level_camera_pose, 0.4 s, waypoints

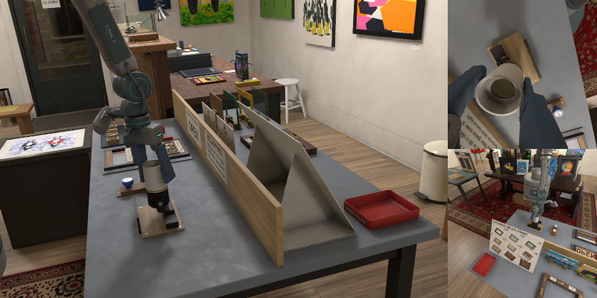R -239 431 957, 0 100 1, -91 -1 42, 64. Base. Camera 559, -3 36 93, 100 7 0
R440608489500600501409499542064 B500500500

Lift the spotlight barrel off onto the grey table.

R440607483500600500412500453045
